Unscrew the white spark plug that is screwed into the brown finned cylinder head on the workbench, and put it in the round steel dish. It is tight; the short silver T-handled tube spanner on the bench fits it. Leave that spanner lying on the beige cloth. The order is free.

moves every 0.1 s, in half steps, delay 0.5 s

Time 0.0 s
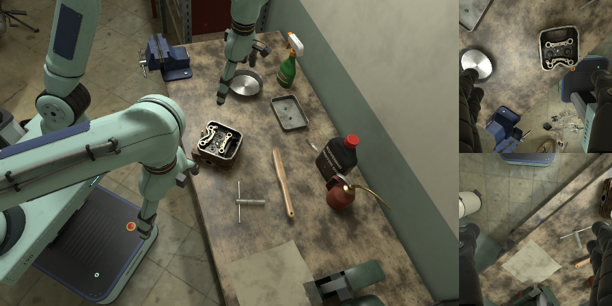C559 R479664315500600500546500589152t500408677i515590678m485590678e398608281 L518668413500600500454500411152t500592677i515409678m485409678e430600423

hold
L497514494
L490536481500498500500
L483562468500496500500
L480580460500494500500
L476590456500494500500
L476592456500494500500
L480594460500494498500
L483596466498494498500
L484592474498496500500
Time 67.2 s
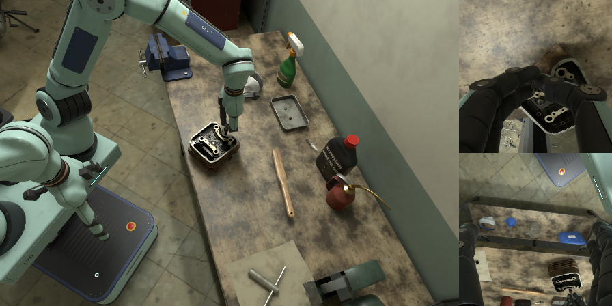C559 R433686320516598506464500593152t500408677i515590679m485590679e352594265 L518714406501600500522500402000t500510676i515498675m485488679e440601408

L521490600510496461500t500489495i500503499m500516493
L523496601510496461500t500486493i500506497m500518492
L523502601512496461500t500484492i500507497m500520491
L521510594512496461500t500481490i500509495m500522489
L520520586511496465500t500479489i500510495m500524488
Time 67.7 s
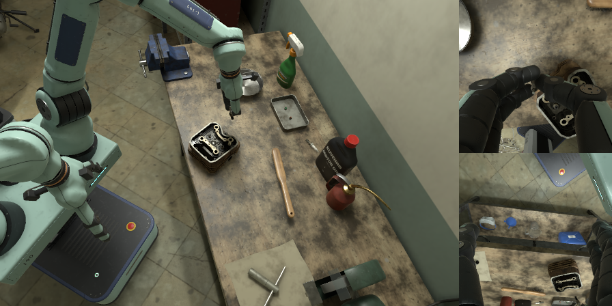C559 R433686320516598507464500593152t500408677i515590679m485590679e352594265 L522707425525597506524500403000t500510675i515497675m485488679e429598418

L519526578509496469500t500478488i500511494m500525487
L516528568509498473500
L514526562508498475500m500526487
L515522558506498476500
L516522562508498477500
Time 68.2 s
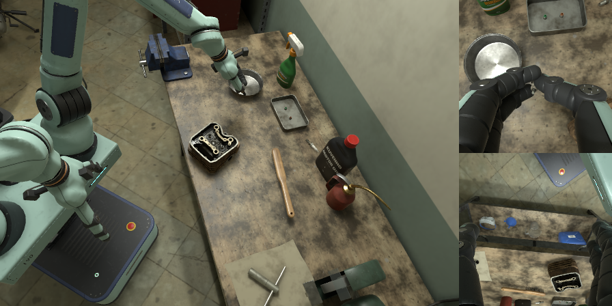C559 R432686320516598507464500593152t500408677i515590679m485590679e352594265 L529709449554582516528500404000t500509675i515499674m485488678e422597426

L514526568508496475500
L513524557508498477500
L508516541505498484500
L504508522505498490500
Lt500481491i500509496m500524489
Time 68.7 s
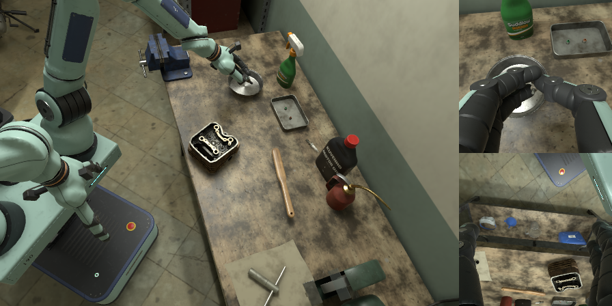C559 R433686320516598507464500593152t500408677i515590679m485590679e352594265 L533715464569569521529500404000t500509675i515499674m485488678e433600421

Lt500487494i500505498m500520491
Lt500492497i500501500m500516494
Lt500493497i500501500m500515494
L500504500i500501500
L500516498t500491496
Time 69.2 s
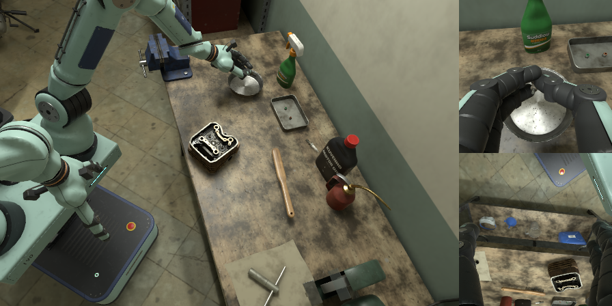C559 R433686320516598506464500593152t500408677i515590679m485590679e352594265 L535718474577559525531500405000t500509675i515499674m485488678e444606419

L500530498e531518491
L498542498e543526490
L498548498e545532492
L498544498e539530496
L498536498e530526497
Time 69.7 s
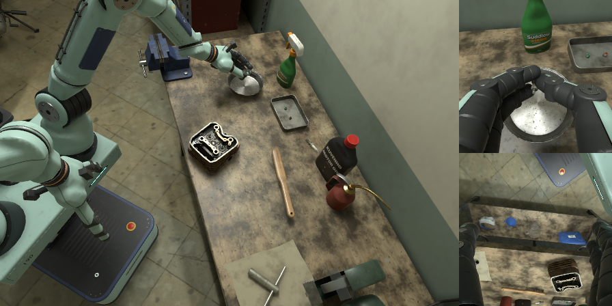C559 R433686320516598506464500593152t500408677i515590679m485590679e352594265 L535719473577559525531500405000t500510676i515498675m485488679e446607419

L498524500e522518498
L500516500e514512499
L500510500e510508499
L500508500e506506499
L500504500e504504500
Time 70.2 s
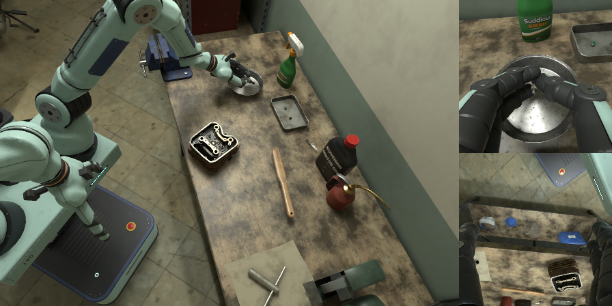C559 R433686320516598506464500593152t500408677i515590679m485590679e352594265 L535731473577559525531500405000t500510676i515498675m485488679e456614417

Le502502500
hold
hold
Lt500494497i500501499m500511495
L498498500t500498500i500501500m500503499
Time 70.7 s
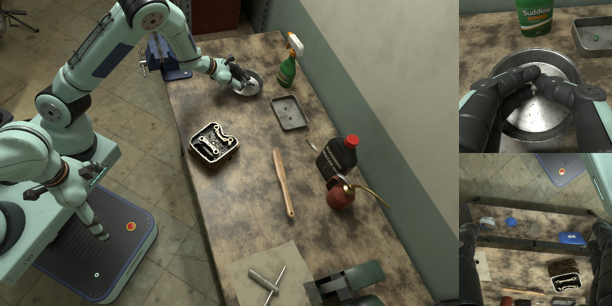C559 R433686320516598506464500593152t500408677i515590679m485590679e352594265 L535733473577558525531500405000t500510676i515498675m485488679e458616417

L496498498t500501500i500499500m500499500
L496498498
L498496500t500501499i500498500m500500499
L498496500m500500499
L496494500t500504500i500496500m500497499
L494488499t500508500i500489501m500494499
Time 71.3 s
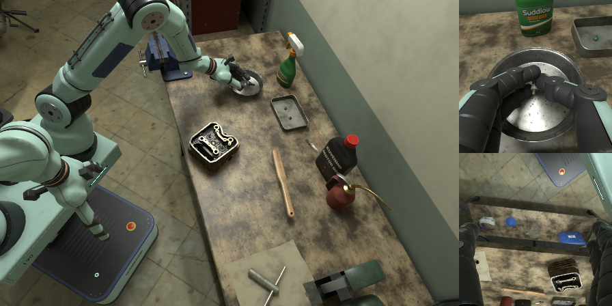C559 R433686320516598506464500593152t500408677i515590679m485590679e352594265 L534733473577559525531500405000t500511676i515498675m485486680e458616416

L496474500t500513501i500485502m500491499
L498458500t500512501i500483503m500491500
L500436498t500511501i500485502m500491500e441456505
L500422500t500506500i500489501e425450509
L498428500e428458513
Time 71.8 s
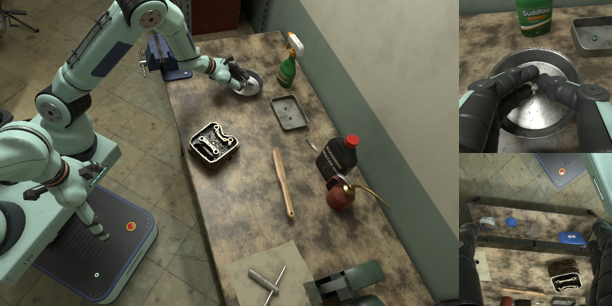C559 R433686320516598506464500593152t500408677i515590679m485590679e352594265 L534731472577558525531500405008t500517676i515491675m485482678e456614417

L500448500e445472513
L502474500e471486507
Le492496503
L500500500
hold
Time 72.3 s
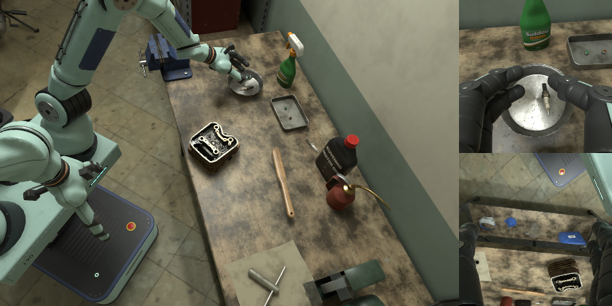C559 R432686320516598506464500593152t500408677i515590679m485590679e352594265 L533714472577559525531500405035t500530676i515473678m485472678e441604419

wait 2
Le491498511
hold
Le484498523
hold
Le484498521
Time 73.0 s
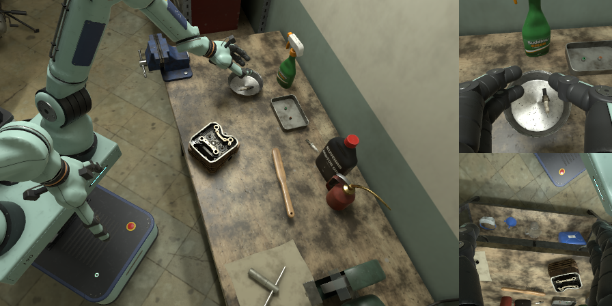C559 R433686320516598506464500593152t500408677i515590679m485590679e352594265 L533712472577559525531500405035t500530676i515472678m485472678e437602420

L500498498
Le486500519
hold
Le490500517
hold
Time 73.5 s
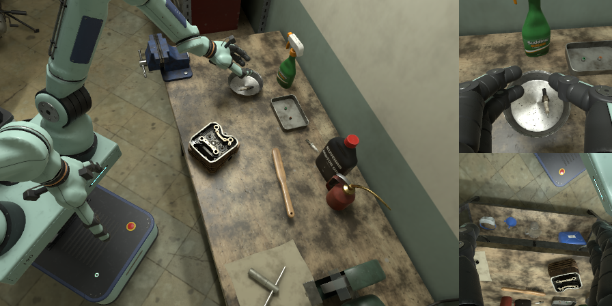C559 R433686320516598506464500593152t500408677i515590679m485590679e352594265 L533712472577559525531500405035t500530676i515472678m485472678e434602425

Le491502515
hold
Le491502513
hold
Le491502513
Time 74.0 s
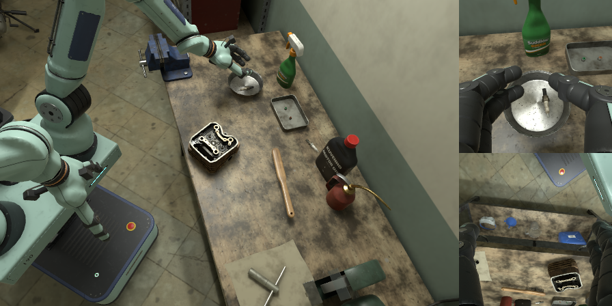C559 R433686320516598507464500593152t500408677i515590679m485590679e352594265 L533712472577558525531500405035t500530676i515472678m485472678e431602429

hold
hold
Le495502512
hold
hold
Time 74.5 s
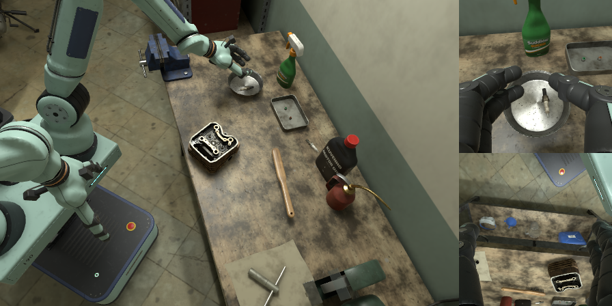C559 R433686320516598507464500593152t500408677i515590679m485590679e352594265 L534712472577558525531500405035t500530676i515472678m485472678e429602432

Le493502511
hold
hold
Le493502509
hold
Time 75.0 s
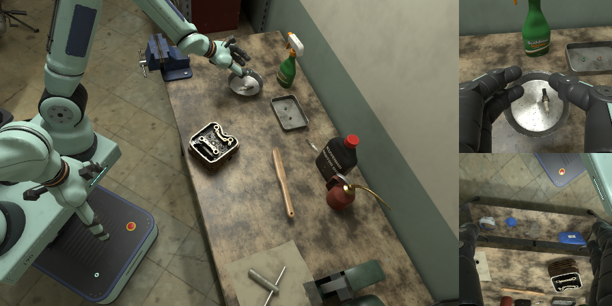C559 R433686320516598506464500593152t500408677i515590679m485590679e352594265 L533712472577559525531500405035t500530676i515472678m485472678e428602434

hold
Le493502511
hold
hold
Le495502510
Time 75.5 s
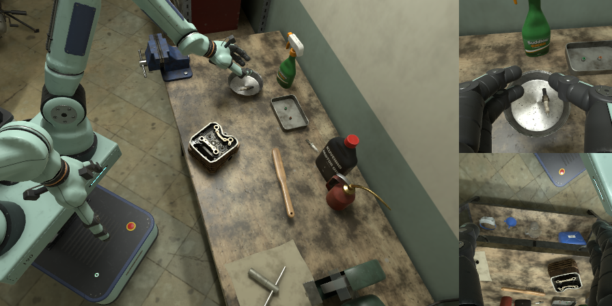C559 R433686320516598507464500593152t500408677i515590679m485590679e352594265 L533712472577559525531500405035t500530676i515472678m485472678e427603436

hold
Le493502511
hold
hold
Le495504510
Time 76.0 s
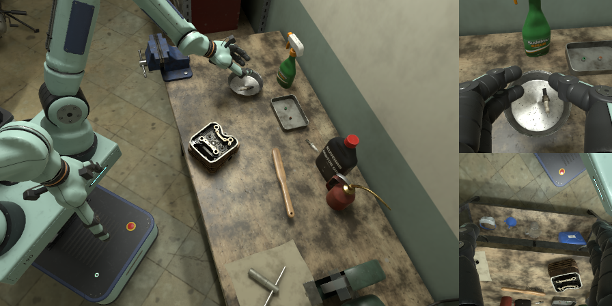C559 R433686320516598506464500593152t500408677i515590679m485590679e352594265 L533712472577559525531500405035t500530676i515472678m485472678e425603438

hold
Le493504511
hold
Le493504511
hold
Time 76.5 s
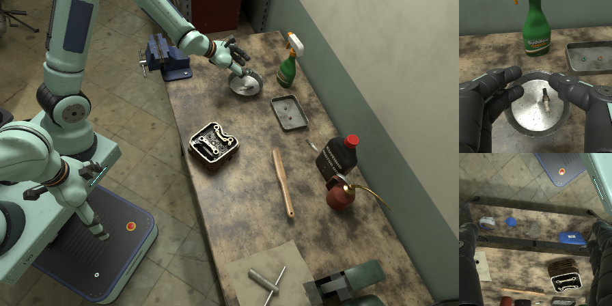C559 R433686320516598506464500593152t500408677i515590679m485590679e352594265 L533712472577559525531500405035t500530676i515472678m485472678e424604440

hold
Le493504511
hold
Le493504513
hold
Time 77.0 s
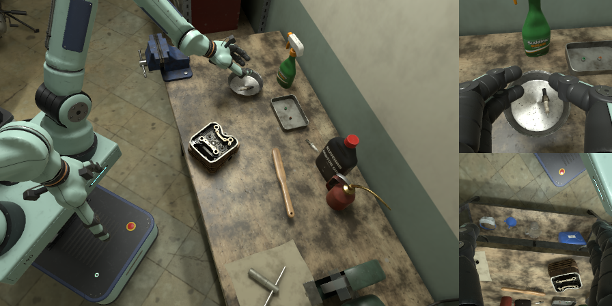C559 R433686320516598507464500593152t500408677i515590679m485590679e352594265 L533712472577559525531500405035t500530676i515472678m485472678e423605443

Le493504515
hold
Le491506515
L500500496500504502500t500502500i500498500m500498500
L497498490498512504500t500506500i500494500m500494500
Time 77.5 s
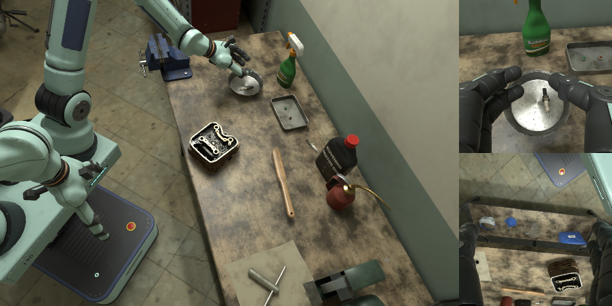C559 R433686320516598506464500593152t500408677i515590679m485590679e352594265 L533712472577559525531500405035t500530676i515472678m485472678e421605445

L494496479497522506500t500509500i500491500m500491500
L490498477497526510500t500511500i500489500m500489500
L490498475499528510500t500511500i500488500m500489500
L490498473499530510500t500511500i500488500m500489500
L489498471499532512500t500511500i500488500m500488500
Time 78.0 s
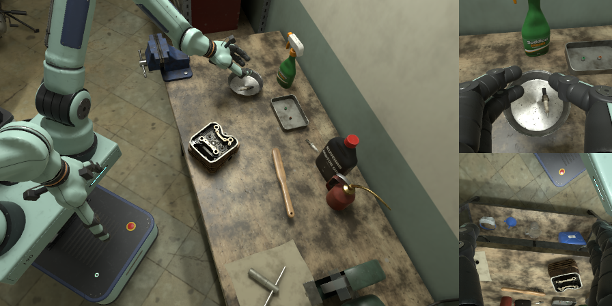C559 R433686320516598506464500593152t500408677i515590679m485590679e352594265 L533712472577559523529500404037t500531676i515471678m485471678e419606448

L488496473499532512500t500512500i500488500m500488500
L490496473499532510500t500512500i500489500m500488500e472528544
L490498473501530510500t500512500i500489500m500488500
L491496467501532510500t500511500i500489500m500488500
L491496469501532510500t500511500i500488500m500489500
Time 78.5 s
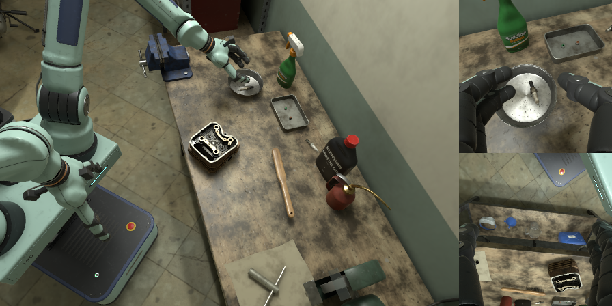C559 R433686320516598507464500593152t500408677i515590679m485590679e352594265 L530712463574567501501501400073t500548677i515453678m485453678e410609456

L491498469503534512500t500511500i500488500m500489500e507514515
L488496455504548516500t500512500i500488500m500489500e519512508
L484494438508562521500t500512500i500489500m500488500e531516509
L480494434512566521500t500511500i500489500m500488500e539518508
L480494434516568520500t500510500i500489499m500489499
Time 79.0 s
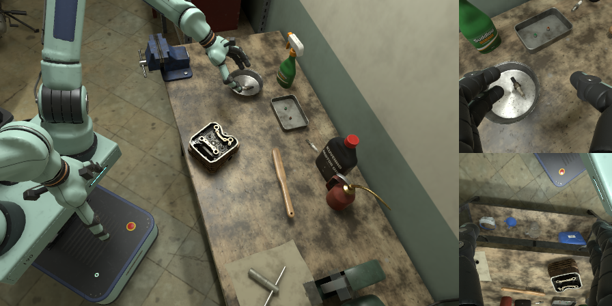C559 R433686320516598507464500593152t500408677i515590679m485590679e352594265 L527711456565574483473501404108t500566677i515436678m485435679e406615464

L480494430518568518500t500511500i500489500m500489500
L480494430521568516500t500506501i500492500m500493500
L480494430521568512500t500504500m500496500
L479494428523568510500e556506481
L479496428524568506500
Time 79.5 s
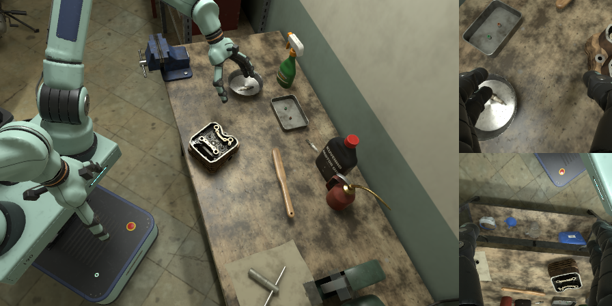C559 R433686320516598506464500593152t500408677i515590679m485590679e352594265 L522710440537585463428501431145t500584677i515417678m485417678e414618466

L479500428524566504500
L479506428524566500500
L477512426524568498500
L475518427525568494500e537498469
L476522430523564492500e531500471
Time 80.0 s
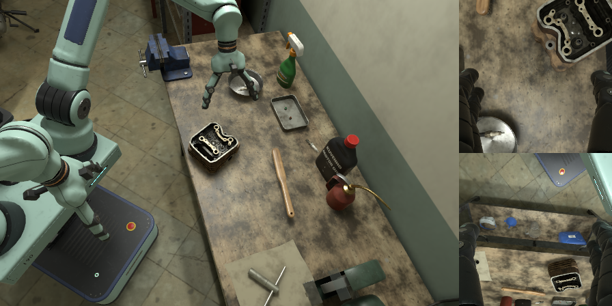C559 R433686320516598506464500593152t500408677i515590679m485590679e352594265 L516709421505595468401501487152t500592677i515409678m485409678e428620461

L478522438519558490500e525498474
L481518448515548489500
L487512465509532493500
L492508477504520496500
hold
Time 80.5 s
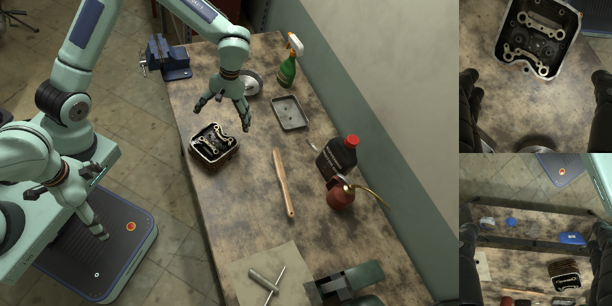C559 R433686320516598506464500593152t500408677i515590679m485590679e352594265 L509713403495599491412500547152t500592677i515409678m485409678e439619452

hold
L500498500500500500500
hold
L500500500
L500514500
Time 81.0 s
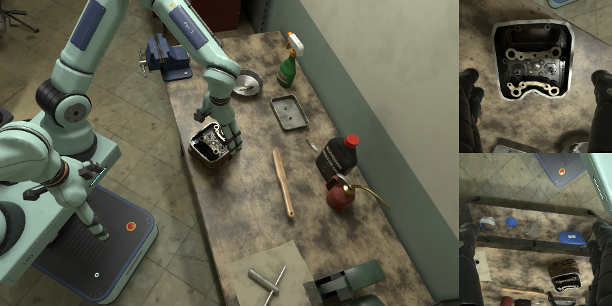C559 R433686320516598506464500593152t500408677i515590679m485590679e352594265 L506716394500600500428500570152t500592677i515409678m485409678e442618448

L498536498
L498548496
L500546496
L500536498e515522511
L500524498e511516511
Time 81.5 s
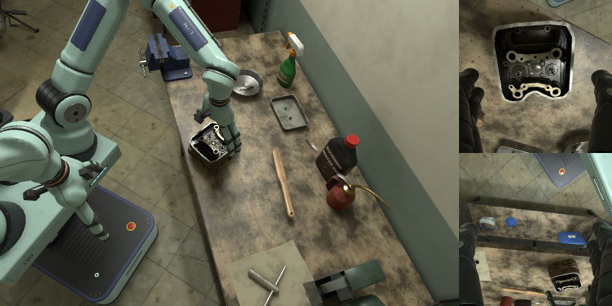C559 R433686320516598506464500593152t500408677i515590679m485590679e352594265 L506716394500600500429500570152t500592677i515409678m485409678e442618448

L498514500
hold
hold
hold
Lt500498500i500502500m500502500
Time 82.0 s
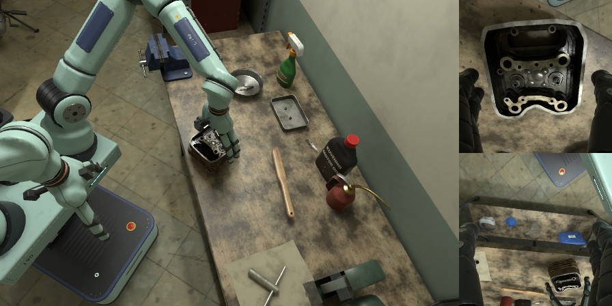C559 R433686320516598506464500593152t500408677i515590679m485590679e352594265 L506727394500600500429500570152t500592677i515409678m485409678e447624450

Lt500495500i500505500m500505500
hold
Lt500496500i500504500m500504500
Lt500496500i500504500m500504500
Li500504500m500504500
Lt500497499i500504499m500504499
Lt500497499i500504499m500504499
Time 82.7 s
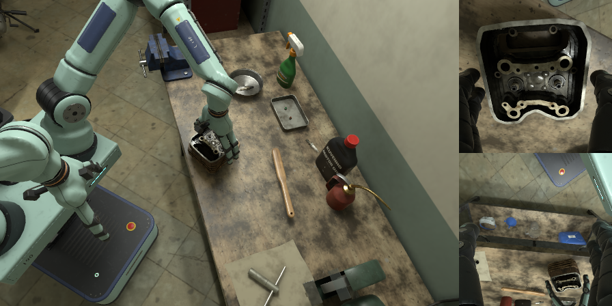C559 R433686320516598506464500593152t500408677i515590679m485590679e352594265 L506728394500600500429500570150t500587677i515414678m485414678e448624451

Lt500497500i500504500m500504500
Lt500497500i500505500m500505500
Lt500497500i500505500m500505500
Lt500497500i500505500m500501500
L500500500t500497500i500501500m500499500
Lt500496500i500499500
Lt500495501i500506501m500507501
Lt500483503i500517502m500517502
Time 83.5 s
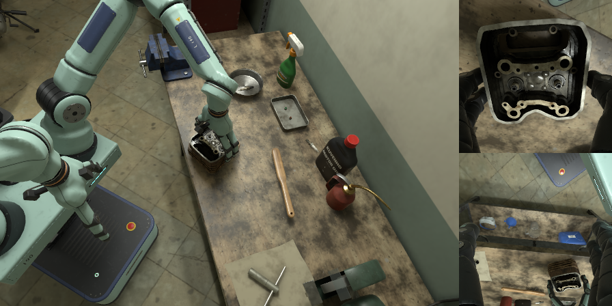C559 R433686320516598506464500593152t500408677i515590679m485590679e352594265 L506728394500600500429500570132t500579677i515425678m485424678e448624451

Lt500472503i500526502m500526503
Lt500469502i500526502m500526502
L500496500t500468501i500527501m500526502
L500478502
L500462500498498498500
L502454500500484498500
L502452500500468500500
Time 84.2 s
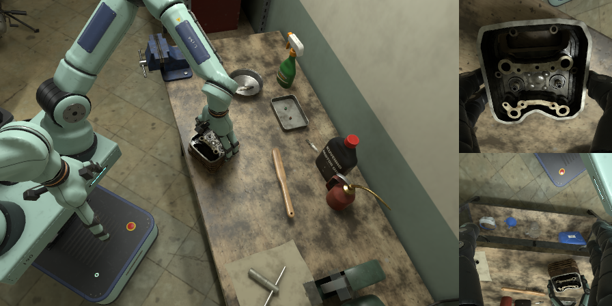C559 R433686320516598506464500593152t500408677i515590679m485590679e352594265 L506728394500600500429499570126t500576677i515428678m485426678e448624450

L504468500500456500500e491488491
R498500500 L504482500500448498500
L500492500500444500500
L500490500500444500500
L500490498500444500500
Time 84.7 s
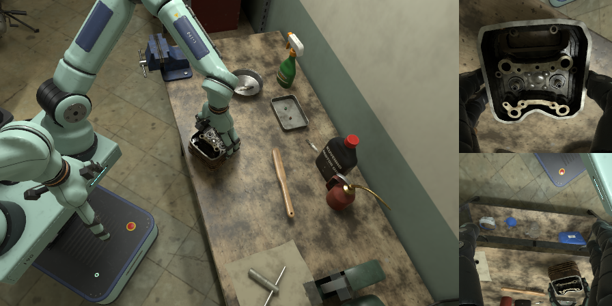C559 R433686320516598506464500593152t500408677i515590679m485590679e352594265 L507722394500600500421500561126t500576677i515428678m485426678e444620449

L502490500502444500500e501496494
L502490502502444500500e500498496
L502492502500444500500e499494494
L500490500500444498500e495490489
L500490498500444498500e495490489
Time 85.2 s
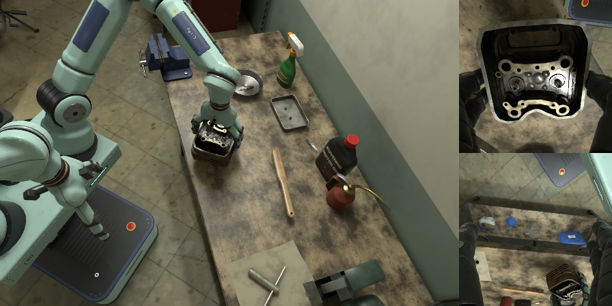C559 R433686320516598506464500593152t500408677i515590679m485590679e352594265 L507721394500600500401500514126t500576677i515428678m485426678e443618447

L500490500500444500500e497490490
L500490502500446500500e497490490
L500490502500446500500e497490490
L500490500500444500500e497492490
L500490498500444500500e497492490
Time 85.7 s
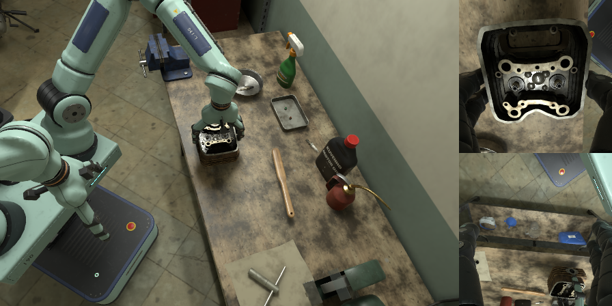C559 R433686320516599506464500593152t500408677i515590679m485590679e352594265 L508721395500600500406500467126t500576677i515428678m485426678e443617445

L500494500500446500500e499494490
L502502502500454498500
L504510502500464498500
L502518500500480500500
L500520500
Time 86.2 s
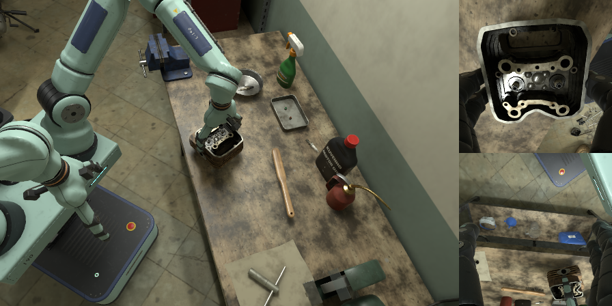C559 R433686320516599506464500593152t500408677i515590679m485590679e352594265 L508721395500600500435500424126t500576677i515428678m485426678e443616443

L498516500
L498506500
hold
hold
Lt500470502i500526502m500525502
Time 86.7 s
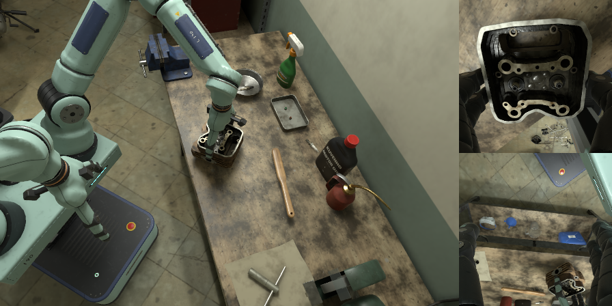C559 R433686320516598506464500593152t500408677i515590679m485590679e352594265 L509725395500600500463500407126t500576677i515428678m485426678e445617443

L498502498500498500500t500486502i500512502m500512502
L496500498t500501500i500499500m500500501
Lm500499500
L498496500t500501500
L498482500t500501500i500501500
L498464500t500501500i500499500m500499500
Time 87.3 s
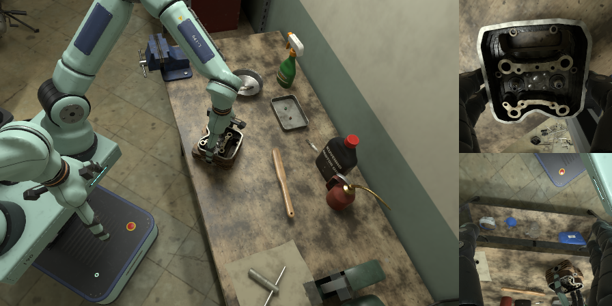C559 R433686320516598506464500593152t500408677i515590679m485590679e352594265 L509728395500600500462500407127t500575677i515427678m485425678e446618444

L498438500t500505500i500495500m500496500
L500416500t500508500i500491500m500491500e463468485
L500404500t500508500i500489500m500490500e461468482
L500408502t500507501i500491501m500491500e466468481
L500424500t500505500i500494500e473474483
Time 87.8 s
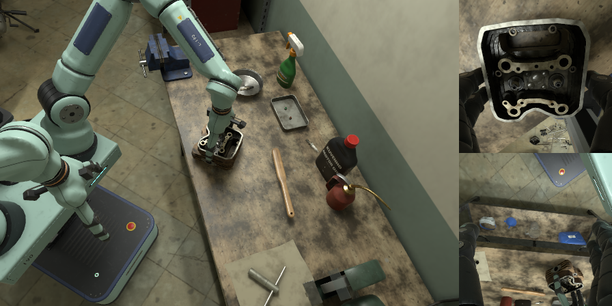C559 R433686320516598506464500593152t500408677i515590679m485590679e352594265 L509725395500600500463500407132t500578677i515425678m485423678e444616443

L500446500t500505499
L500474500
L500492500
hold
L500500500
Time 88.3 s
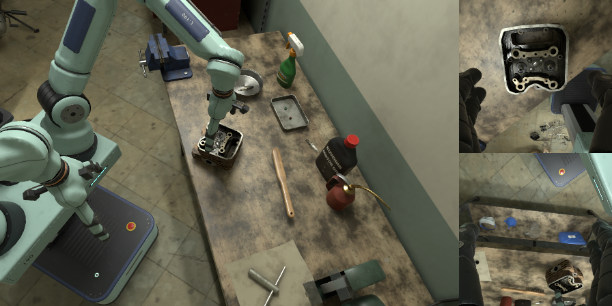C559 R432686320516598506464500593152t500408677i515590679m485590679e352594265 L509703395500600500463500407152t500589677i515411678m485410678e435607438

hold
hold
hold
hold
hold
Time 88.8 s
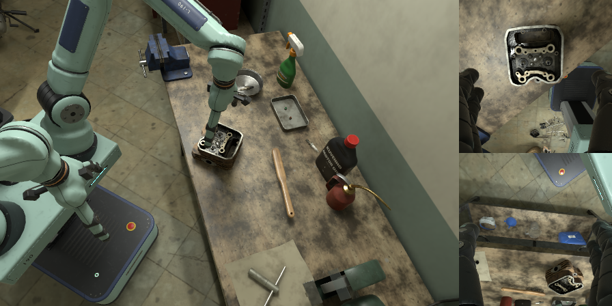C559 R432686320516598506464500593152t500408677i515590679m485590679e352594265 L509698395500600500463500407152t500593676i515410678m485409678e434606437

hold
hold
hold
hold
hold
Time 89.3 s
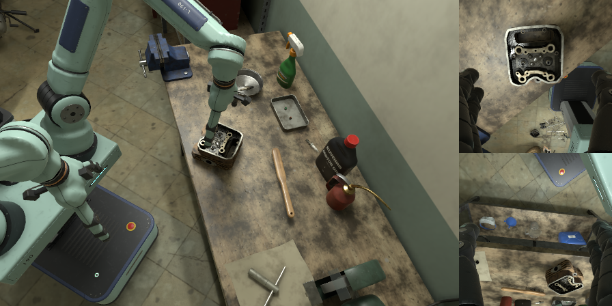C559 R432686320516598506464500593152t500408677i515590679m485590679e352594265 L509698395500600500463500407152t500593676i515410678m485409678e434606437

done
